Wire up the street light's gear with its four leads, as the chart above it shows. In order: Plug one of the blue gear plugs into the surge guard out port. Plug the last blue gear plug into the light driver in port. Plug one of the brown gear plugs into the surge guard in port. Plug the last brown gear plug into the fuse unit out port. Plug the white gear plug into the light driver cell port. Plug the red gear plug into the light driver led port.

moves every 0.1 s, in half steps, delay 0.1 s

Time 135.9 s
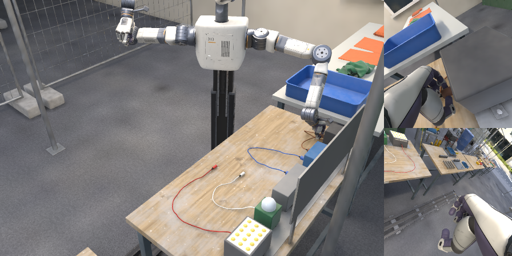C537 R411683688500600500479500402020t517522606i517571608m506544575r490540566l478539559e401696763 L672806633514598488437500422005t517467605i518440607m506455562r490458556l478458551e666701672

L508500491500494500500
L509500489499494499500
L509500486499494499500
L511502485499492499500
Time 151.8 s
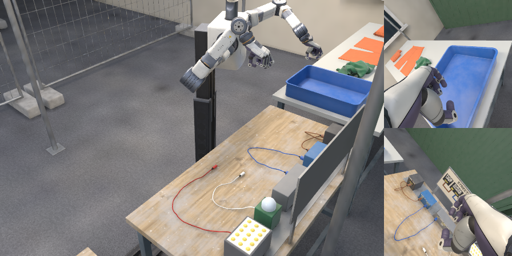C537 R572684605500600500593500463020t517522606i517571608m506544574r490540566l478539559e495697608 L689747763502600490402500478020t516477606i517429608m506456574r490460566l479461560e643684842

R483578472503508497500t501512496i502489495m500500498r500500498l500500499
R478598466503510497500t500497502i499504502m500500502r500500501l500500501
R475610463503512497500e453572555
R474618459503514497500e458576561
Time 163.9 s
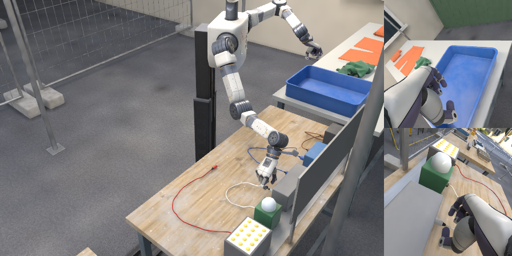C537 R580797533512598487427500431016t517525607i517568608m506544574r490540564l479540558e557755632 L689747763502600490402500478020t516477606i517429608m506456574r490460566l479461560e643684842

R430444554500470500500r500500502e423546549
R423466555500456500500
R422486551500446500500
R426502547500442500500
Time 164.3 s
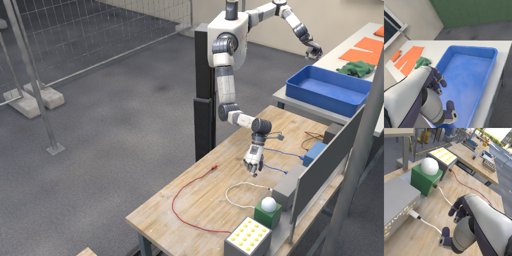C537 R568788542515598490441500419015t517526607i517568608m506543574r490540566l478539559e542764641 L689747763502600490402500478020t516477606i517429608m506456574r490460566l479461560e643684842

R429508544500442500500
R434510543500442500500
R434510543501442501500
R432510544503442500500
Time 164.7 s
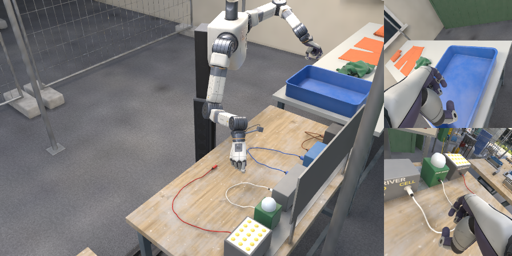C537 R552789553517598497483500401015t517526607i517568608m506543574r490540566l478539559e521768651 L689747763502600490402500478020t516477606i517429608m506456574r490460566l479461560e642684842

R432510544501442499500
R432510544500442497500
R434510546500442500500
R434512546500442500500
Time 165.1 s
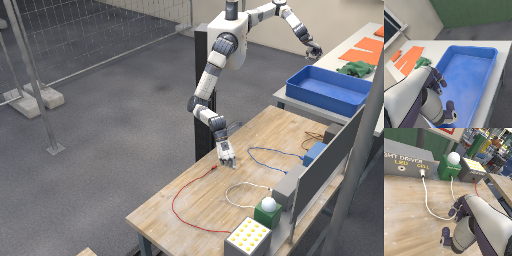C537 R538791562517598504524500403015t517526607i517568608m506543574r490540566l478539559e500763659 L689747763502600490402500478020t516477606i517429608m506456574r490460566l479461560e643684842

R432514544501442499500
R431524545501448499500
R431532545501452499500
R438540542501462499500
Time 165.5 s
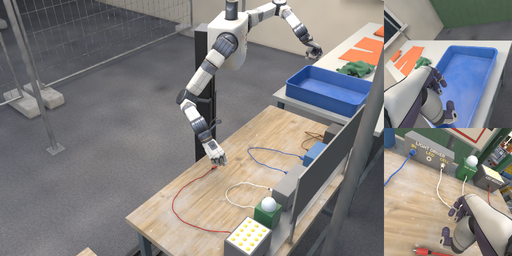C537 R524795572514599510558500419015t517526607i517568608m506543574r490540566l478539559e486756663 L689747763502600490402500478020t516477606i517429608m506456574r490460566l479461560e643684842

R448540535500472500500
R463536528500484500500
R475526517500490500500
R488514508
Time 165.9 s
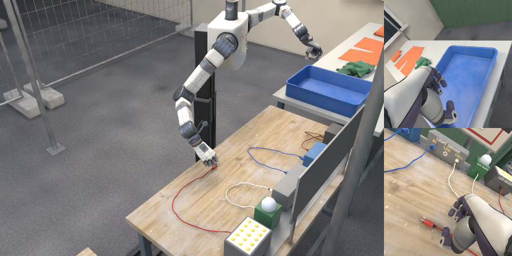C537 R515801578512598513571500430015t517526607i517568608m506543574r490540566l478539559e481753668 L689747763502600490402500478020t516477606i517429608m506456574r490460566l479461560e643684842

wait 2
R500500500
hold
R504504502500498500500
R512514508
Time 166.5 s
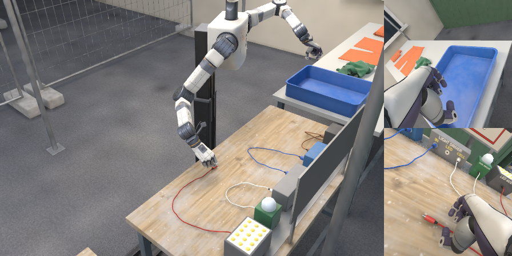C537 R513803579512598513573500431015t517526607i517568608m506543574r490540566l478539559e481753668 L689747763502600490402500478020t516477606i517429608m506456574r490460566l479461560e643684842

R520524514
R526534517
R526538517500498500500
R520538514
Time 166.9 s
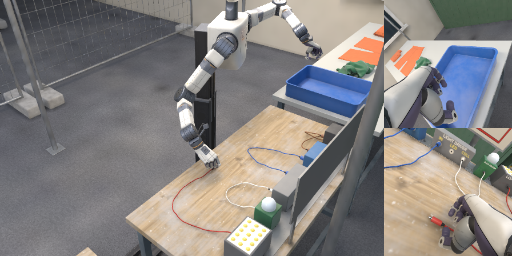C537 R517809582512598513573500432015t517526607i517568608m506543574r490540566l478539559e483755670 L689747763502600490402500478020t516477606i517429608m506456574r490460566l479461560e643684842

R513536512
R508530506
R504518504
R501508501
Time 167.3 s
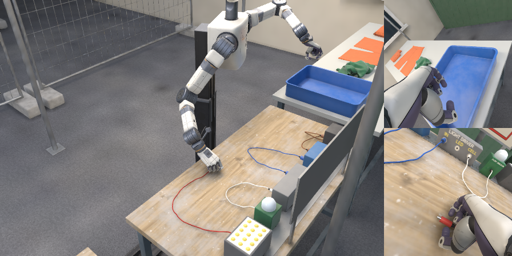C537 R520815584512598513574500432015t517526607i517568608m506543574r490540566l478539559e486757672 L689747763502600490402500478020t516477606i517429608m506456574r490460566l479461560e643684842

hold
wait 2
Rt500505500i500495500
hold
Ri500494500
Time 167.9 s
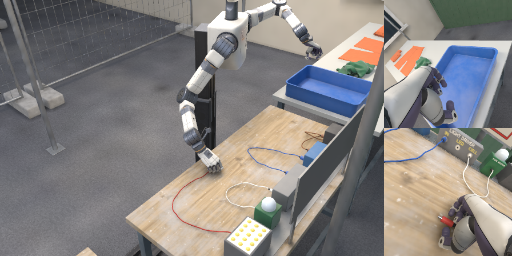C537 R520816584512598513574500432014t517526607i517567608m506543574r490540566l478539559e486758672 L689747763502600490402500478020t516477606i517429608m506456574r490460566l479461560e643684842

Ri501494500
Rt500501500i501494500
Rt501502500i501494500
Rt500503500i500494500
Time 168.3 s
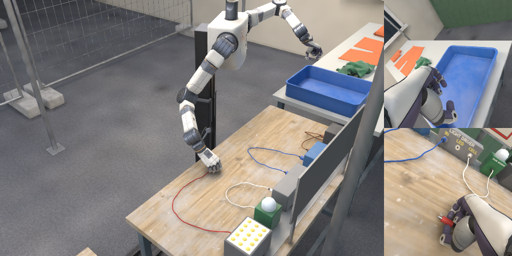C537 R520816584512598513574500432006t517531607i518560608m506543574r490540566l478539559e486758672 L689747763502600490402500478020t516477606i517429608m506456574r490460566l479461560e643684842

Rt500501499i500499499
Rt501508495i502491494m500500499r500500499l501500499
Rt502518490i504483488m500500497r500500497l501500497
Rt503523486i505479484
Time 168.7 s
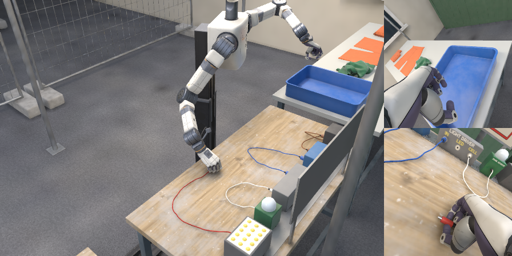C537 R520816584512598513574500432003t517532606i519557608m506543574r490540566l479539559e486758672 L689747763502600490402500478020t516477606i517429608m506456574r490460566l479461560e643684842

Rm500500497r500500497
R504490499500502500500t503523487i505478484m500500497r500500497l500500498
R507470496500506500500m500500497l500500498
R517452493500516500500m500500497r500500497l500501498
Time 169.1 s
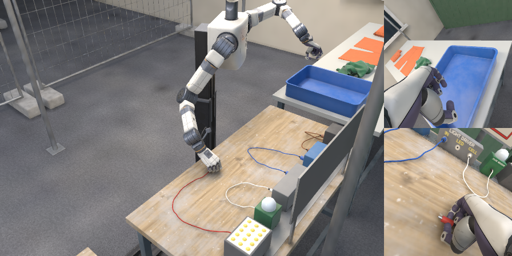C537 R520815584512598513573500432000t518535605i519556607m507544570r490540562l479540556e486758672 L689747763502600490402500478020t516477606i517429608m506456574r490460566l479461560e643684842

R529444488500528500500
R545450484500540500500i505477483m500500497r500501497l500501498e523520514
R556460479500550500500
R564472475500554500500m500500497r500501498l500501498
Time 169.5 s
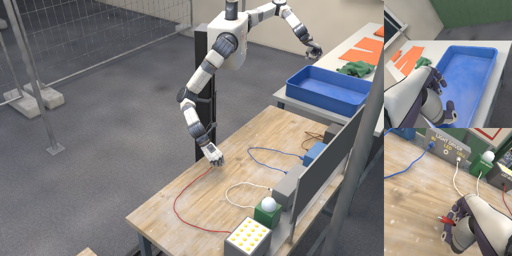C537 R526805582514598511560500420000t517535605i519556608m507544567r490540559l479541554e487759674 L689747763502600490402500478020t516477606i517429608m506456574r490460566l479461560e643684842

R567478473499558499500
R565484474499558499500
R565488474500560500500t504522486m500501499r500501499l500500499
R564494473500560500500
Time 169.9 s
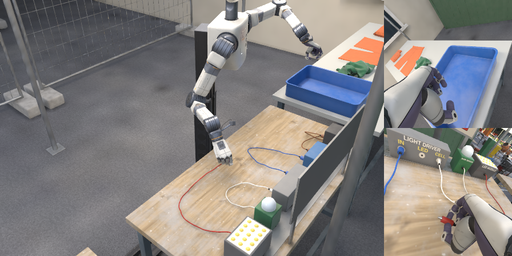C537 R539800576518598504525500403000t517535606i519556608m507544564r490541557l478542552e500767675 L689747763502600491402500478020t516477606i517429608m506456574r490460566l479461560e643684842

R565504474500560500500
R565512474501558501500r499501499
R565516474501558501500
R565518474501556501500e599504479
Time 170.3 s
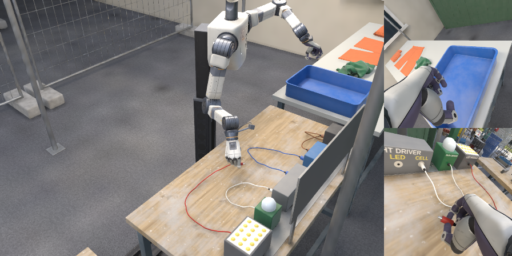C537 R552801571518598497484500401001t517535605i519556608m507545563r490542556l478541551e524774673 L689747763502600491402500478020t516477606i517429608m506456574r490460566l479461560e643684842

R564520478501554501500e567496470
R552518478499548501500e539492463
R545516481499542501500e531492462
R533512486499532501500e525492467
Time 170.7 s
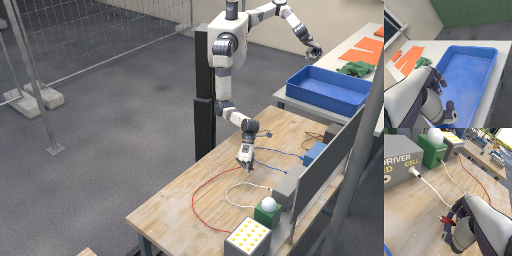C537 R565804566516598491449501414001t517535605i519556608m507545563r490542556l478542551e539774668 L689747763502600491402500478020t516477606i517429608m506456574r490460566l479461560e643684842

R525508489500524500500e519494473
R516504494500514500500e511496482
hold
hold
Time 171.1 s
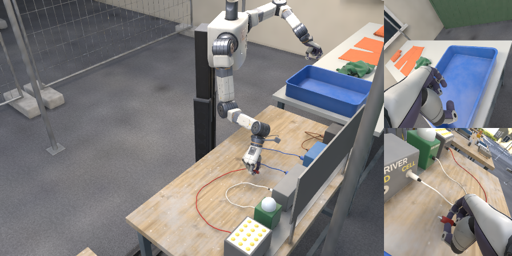C537 R570806563514598488435500424001t517535605i519556608m507545563r490542556l478542551e543772662 L689747763502600491402500478020t516477606i517429608m506456574r490460566l479461560e643684842

hold
hold
R515500490500502500500e498494480
R530500479500504500500e502488460
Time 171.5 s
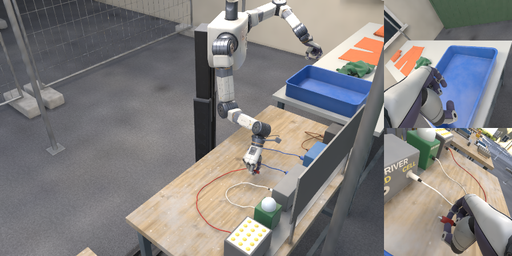C537 R570806563514598488434500425001t517535605i519556608m507545563r490542556l478542551e543772662 L689747763502600490402500478020t516477606i517429608m506456574r490460566l479461560e643684842

R546498464501506501500e523482448
R556500458501506501500
R564498451500506500500
R562498453500506500500
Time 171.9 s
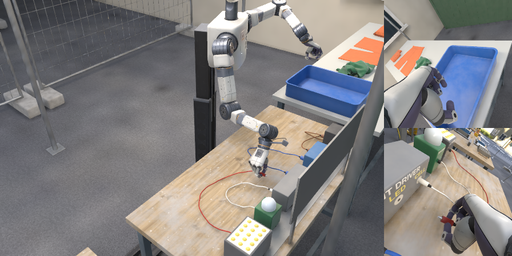C537 R578806557513598488431500427001t517535605i519556608m507545563r490542556l478542551e548769653 L689747763502600491402500478020t516477606i517429608m506456574r490460566l479461560e643684842

R556498458
R545498466500504500500
R533498474
R524498479
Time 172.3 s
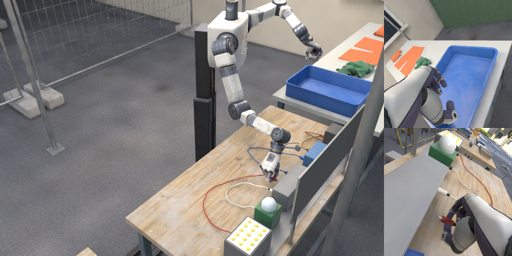C537 R590806549512599488429500430001t517535605i519556608m507545563r490542556l478542551e558763644 L689747763502600491402500478020t516477606i517429608m506456574r490460566l479461560e643684842

R518500484500500500500
R515500490
R512498492500506500500
R509500495499510499500
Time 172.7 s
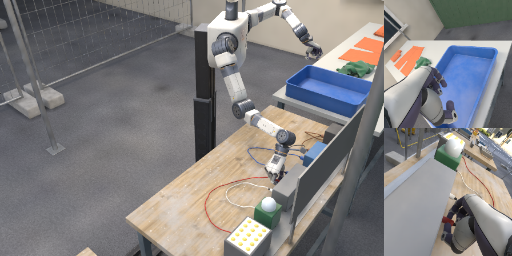C537 R594806545512599488428500430001t517535605i519556608m507545563r490542556l478542551e562759640 L689747763502600490402500478020t516477606i517429608m506456574r490460566l479461560e643684842

R509500495499512499500
R509500495499510499500t504521487i505477482r500501500
R510500494499510499500
R512500492499510499500
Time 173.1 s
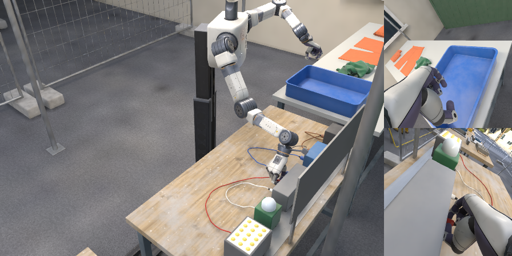C537 R595806544512598487424500435000t516535605i519556608m507545563r490543556l478542551e565757639 L689747763502600490402500478020t516477606i517429608m506456574r490460566l479461560e643684842

R515500492500508500500
R515500492500506500500
R516500491
R516500488
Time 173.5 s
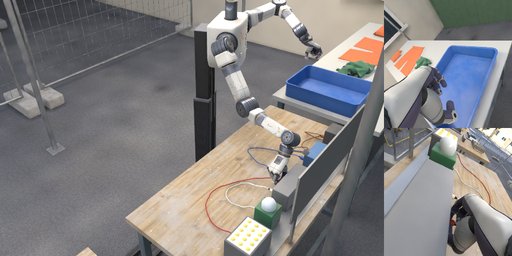C537 R596806544511598486420500440000t515535605i519556608m507545563r490543556l478542551e567755637 L688747763502600490402500478020t516477606i517429608m506456574r490460566l479461560e643684842

R516500488
R518500490
hold
Rt506521487i505477483
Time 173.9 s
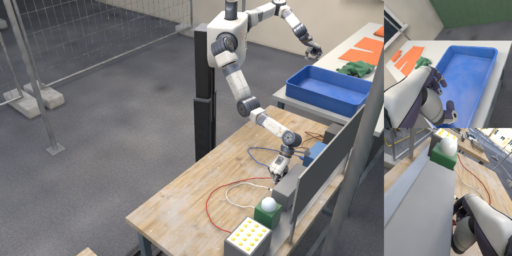C537 R596806543511598486419500441000t514536605i519557608m507545563r490543556l478542551e568754636 L688747763502600490402500478020t516477606i517429608m506456574r490460566l479461560e643684842

hold
hold
hold
R510500496500494500500
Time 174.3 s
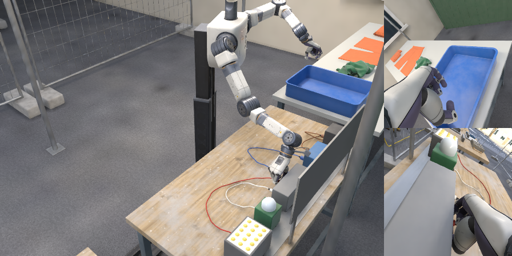C537 R597806543511598485419500441000t513536605i519557608m507545563r490543556l478542551e569754636 L688747763502600490402500478020t516477606i517429608m506456574r490460566l479461560e643684842

R506500500500488500500
R500500503500486500500
R497500505500488500500
R500500506500492500500
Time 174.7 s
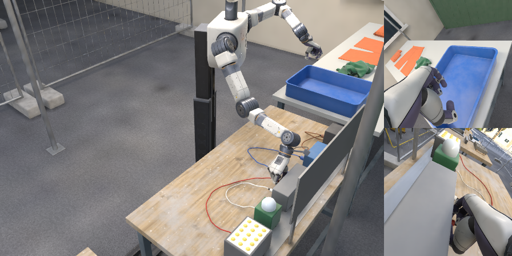C537 R596805543512598486423500437000t514536605i519557608m507545563r490543556l478542551e566756638 L689747763502600490402500478020t516477606i517429608m506456574r490460566l479461560e642684842

R500500506
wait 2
Rt503517490i504481487
Rt501506497i501493496
Rt500499500i500501500
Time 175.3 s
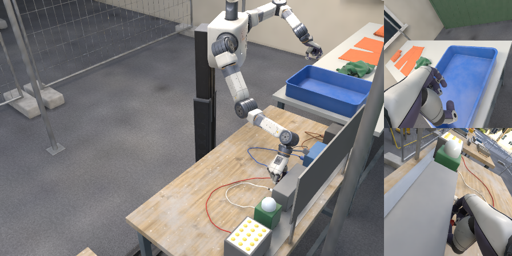C537 R596805543512598486425500434000t516535605i519557608m507545563r490543556l478542551e565757638 L689747763502600491402500478020t516477606i517429608m506456574r490460566l479461560e642684842

Rt500497500i500502500
R500500503t500495500i500504500
Rt500488502i499511499m500499505r500498503l501499504
Rt501491502i499511498m500500506r500499503l500499503
